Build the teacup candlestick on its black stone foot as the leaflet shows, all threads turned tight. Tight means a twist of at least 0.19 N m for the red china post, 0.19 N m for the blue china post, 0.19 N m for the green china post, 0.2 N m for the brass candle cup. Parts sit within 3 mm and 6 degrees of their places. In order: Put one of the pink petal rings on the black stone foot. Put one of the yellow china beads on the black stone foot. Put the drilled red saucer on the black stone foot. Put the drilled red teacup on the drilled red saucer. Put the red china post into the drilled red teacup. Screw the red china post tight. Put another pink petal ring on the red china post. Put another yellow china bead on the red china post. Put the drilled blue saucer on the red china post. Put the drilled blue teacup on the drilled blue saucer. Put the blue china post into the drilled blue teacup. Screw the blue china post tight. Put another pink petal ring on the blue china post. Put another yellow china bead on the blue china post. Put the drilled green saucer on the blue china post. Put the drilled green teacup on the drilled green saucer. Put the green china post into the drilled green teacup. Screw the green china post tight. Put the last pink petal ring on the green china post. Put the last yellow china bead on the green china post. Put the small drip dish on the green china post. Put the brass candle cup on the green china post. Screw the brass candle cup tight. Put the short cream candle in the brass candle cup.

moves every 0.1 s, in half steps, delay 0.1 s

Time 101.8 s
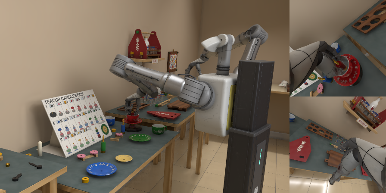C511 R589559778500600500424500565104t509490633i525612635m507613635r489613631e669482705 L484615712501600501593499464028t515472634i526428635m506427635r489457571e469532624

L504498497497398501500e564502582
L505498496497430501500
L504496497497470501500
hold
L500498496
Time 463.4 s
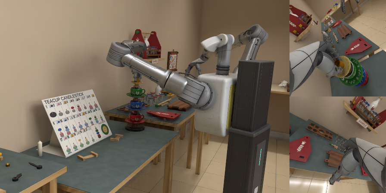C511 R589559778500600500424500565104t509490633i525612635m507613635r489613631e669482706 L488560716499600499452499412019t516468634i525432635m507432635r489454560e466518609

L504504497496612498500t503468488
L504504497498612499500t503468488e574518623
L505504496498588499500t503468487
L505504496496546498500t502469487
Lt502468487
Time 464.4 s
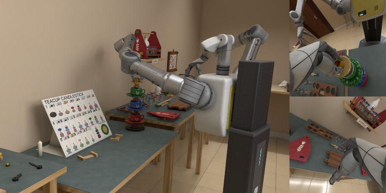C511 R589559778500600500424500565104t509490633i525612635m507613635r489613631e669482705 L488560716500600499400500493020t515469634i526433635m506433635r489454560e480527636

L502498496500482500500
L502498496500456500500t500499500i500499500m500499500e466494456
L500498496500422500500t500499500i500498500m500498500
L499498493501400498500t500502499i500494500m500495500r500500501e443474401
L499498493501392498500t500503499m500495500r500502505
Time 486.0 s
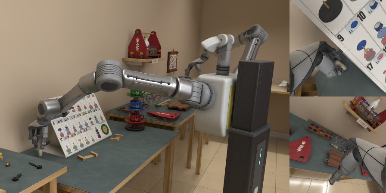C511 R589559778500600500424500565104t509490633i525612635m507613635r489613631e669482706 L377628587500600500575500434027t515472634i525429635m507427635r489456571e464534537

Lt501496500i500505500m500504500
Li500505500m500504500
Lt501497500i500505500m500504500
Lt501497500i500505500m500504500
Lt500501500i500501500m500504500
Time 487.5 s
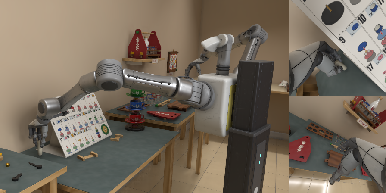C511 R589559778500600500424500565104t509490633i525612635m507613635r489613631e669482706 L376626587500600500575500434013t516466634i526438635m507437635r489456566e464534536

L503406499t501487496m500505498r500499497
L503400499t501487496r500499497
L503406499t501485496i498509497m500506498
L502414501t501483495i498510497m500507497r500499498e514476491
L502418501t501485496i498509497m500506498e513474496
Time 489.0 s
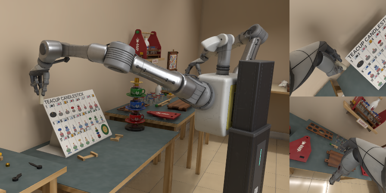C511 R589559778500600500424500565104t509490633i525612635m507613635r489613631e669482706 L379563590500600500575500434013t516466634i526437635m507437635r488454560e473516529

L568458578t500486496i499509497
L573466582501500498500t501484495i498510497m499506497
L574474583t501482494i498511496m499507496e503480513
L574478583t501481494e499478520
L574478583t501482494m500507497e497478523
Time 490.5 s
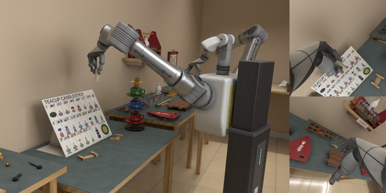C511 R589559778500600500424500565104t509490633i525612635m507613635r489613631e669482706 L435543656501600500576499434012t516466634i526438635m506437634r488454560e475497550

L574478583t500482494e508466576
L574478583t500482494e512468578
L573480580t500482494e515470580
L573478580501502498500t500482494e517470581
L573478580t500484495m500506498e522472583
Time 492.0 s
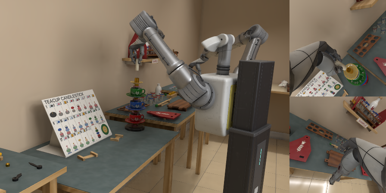C511 R589559778500600500424500565104t509490633i525612635m507613635r489613631e669482705 L488533717504600499575497434013t516466634i526438635m507437635r488454560e494480608

L500530496t499487496
Lt499487496
L500498496t499487496
Lt499487496
Lt499487496
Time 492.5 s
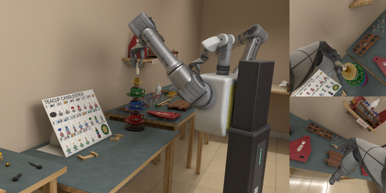C511 R589559778500600500424500565104t509490633i525612635m507613635r489613631e669482705 L488538717504600500575497434013t516466634i526438635m507437635r488454560e493482610

Lt499487496
L498498495t499487496
L498498495t499487496
L498498495t499487496
Lt499487496
Lt499487496
Lt499487496
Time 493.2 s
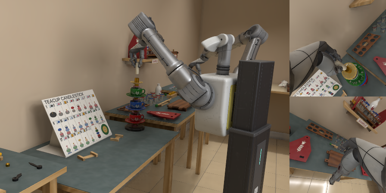C511 R589559778500600500424500565104t509490633i525612635m507613635r489613631e669482705 L487538716504600500575497434013t516466634i526438635m507437635r488454560e492482609

L502506496t499487496
L502522496t499487496
L500528496t499487496e499506506
L499516497t499487497
Lt499487497
Lt499487496
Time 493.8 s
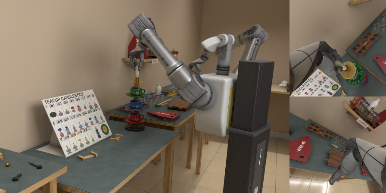C511 R589559778500600500424500565104t509490633i525612635m507613635r489613631e669482705 L487542716504600500575497434013t516466634i526438635m507437635r488454560e492482609

Lt499487496
L500500496t499487496
Lt499487496i498509497
L502504496t499487496
L502506496t499487496
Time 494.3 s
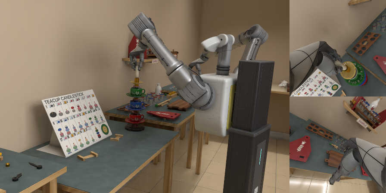C511 R589559778500600500424500565104t509490633i525612635m507613635r489613631e669482705 L487543716504600500575497434013t516466634i526438635m507437635r488454560e492483609

L500510496t499487496
L499510497t499487496
L499510497t499487496
L502510496t499487496
L502510496t499487497
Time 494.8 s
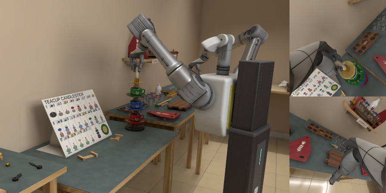C511 R589559778500600500424500565104t509490633i525612635m507613635r489613631e669482705 L487545716504600500575497434013t516466634i526438636m507437635r488454560e491483610

L501510498t499487497
L499510497t499487496
L500510496t499487496
L500508496t499487496
Lt499487496
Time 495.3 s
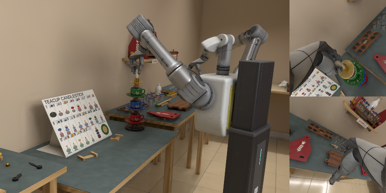C511 R589559778500600500424500565104t509490633i525612635m507613635r489613631e669482705 L487548716504600500575497434013t516466634i526438636m507437635r488454560e490484610

Lt499486496
Lt499484495i498510496m500505498
Lt499486496m500504499
Lt499492498i499505498m500502499
Lt500499500i499500500m499500500
Lt500501500i500499500m500499500
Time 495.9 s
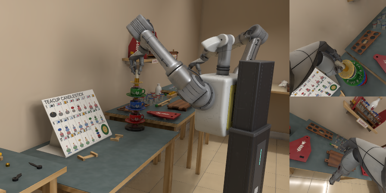C511 R589559778500600500424500565104t509490633i525612635m507613635r489613631e669482705 L487549716504600500575497434013t516467634i526438635m507437635r488454560e490484610

Li500499500
Lt500501500i500499500m500499500
Li500499500m500498500
L502492496t499504500i500495500m500495500
L502476496t499507499i500489500m500491500r500502505
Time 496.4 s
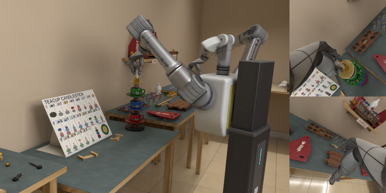C511 R589559778500600500424500565104t509490633i525612635m507613635r489613631e669482705 L487549716504600500575497434017t515469634i526436636m507435635r488454560e490485610

L501458498t499509499i499487500m500489500r500501506
L499442497t498510500i499487500m500488501r501501506
L496440491t498511500i500489500m500488500r501501506e515484497
L490450484t498511500i500489500m500489500
L478462468499500502500t499507500m500492500r500501504
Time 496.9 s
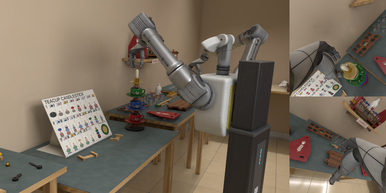C511 R589559778500600500424500565104t509490633i525612635m507613635r489613631e669482705 L487537715504600500575497434049t513483634i526417636m507417635r489456568e492482609

L458474450t500503500
L444482433501500503500
L435484424501500503500t500499500e472500432
L439484426500500504500
L448488435
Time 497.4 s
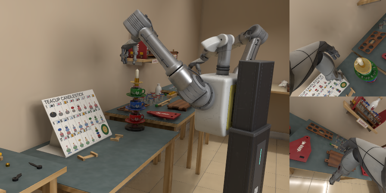C511 R589559778500600500424500565104t509490633i525612635m507613635r489613631e669482705 L474531701502600500575499434059t512487634i526412636m507412635r489456571e487481595

L459498448
L474508467
L487512482499498502500
hold
L500502496500500500500
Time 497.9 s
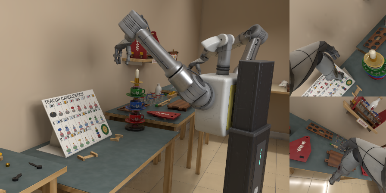C511 R589559778500600500424500565104t509490633i525612635m507613635r489613631e669482706 L466532692500600500576500434059t512487634i526412636m507412635r489456571e483482584

hold
hold
hold
L501498498
hold
hold
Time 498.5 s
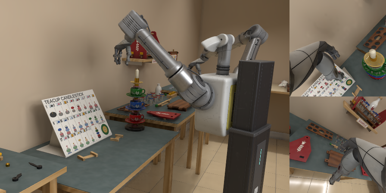C511 R589559778500600500424500565104t509490633i525612635m507613635r489613631e669482706 L466533692500600500575500434059t512487634i526412636m507412635r489456571e483483584

hold
hold
hold
hold
hold
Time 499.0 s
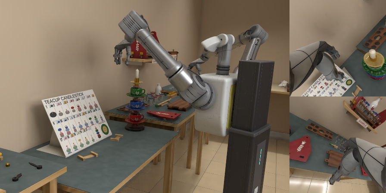C511 R589559778500600500424500565104t509490633i525612635m507613635r489613631e669482706 L466533692500600500575500434059t512487634i526412636m507412635r489456571e483483584

hold
hold
hold
hold
hold
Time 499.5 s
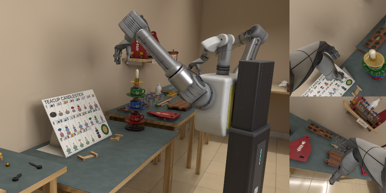C511 R589559778500600500424500565104t509490633i525612635m507613635r489613631e669482706 L466533692500600500575500434059t512487634i526412636m507412635r489456571e483483584

done
